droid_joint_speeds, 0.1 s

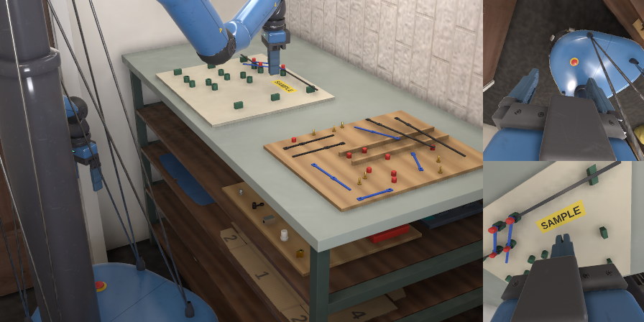R joints -9 32 74 0 -107 49, 613 -128 846, 0 -1 -100, -64 -76 0, 2. L joints 0 -37 99 0 -61 0, 150 216 581, 0 0 -100, 0 -100 0, 94. Torso joints 636. Base. Camera -876 -1206 1508, 69 56 -46, 62 -79 -4

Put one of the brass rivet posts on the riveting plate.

[-0.53, 0.33, -0.56, -0.06, 0.19, -0.09, 1.00, 0.01, 0.00, 0.00, 0.00, 0.00, -0.01, 0.00, 0.000, 0.000, 0.000, 0.00]
